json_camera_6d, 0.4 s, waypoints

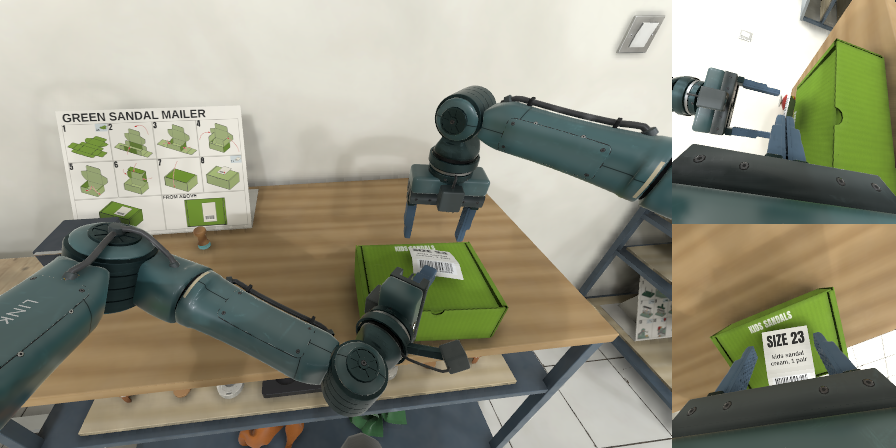R 173 13 543, 0 76 64, 99 6 -8, 79. L 142 81 478, 59 -41 70, -3 85 53, 0. Base. Head 4 38. Camera 495, 0 -79 -61
{"right": {"position": [0.173, 0.013, 0.543], "rotation": [0.100, -0.642, 0.761, 0.995, 0.062, -0.078], "gripper": 0.079}, "left": {"position": [0.142, 0.081, 0.478], "rotation": [0.808, 0.329, -0.489, -0.027, 0.849, 0.527], "gripper": 0.000}, "base": [0.000, 0.000, 0.000], "head": [0.072, 0.659]}

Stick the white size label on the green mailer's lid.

{"right": {"position": [0.193, -0.021, 0.561], "rotation": [-0.042, -0.766, 0.642, 0.999, -0.026, 0.034], "gripper": 0.021}, "left": {"position": [0.162, 0.070, 0.469], "rotation": [0.904, 0.236, -0.358, -0.002, 0.837, 0.547], "gripper": 0.000}, "base": [0.000, 0.000, 0.000], "head": [0.070, 0.659]}
